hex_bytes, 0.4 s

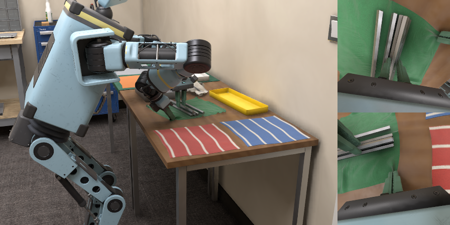R 5 585 1580, 49 82 29, 50 0 -86, 2. L 48 570 1708, 1 100 0, -86 0 -51, 18. Base. Camera 1381, 0 34 94, 100 1 0

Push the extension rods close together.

800800800800800800FF980278872B7EA80A81CCF8800800800
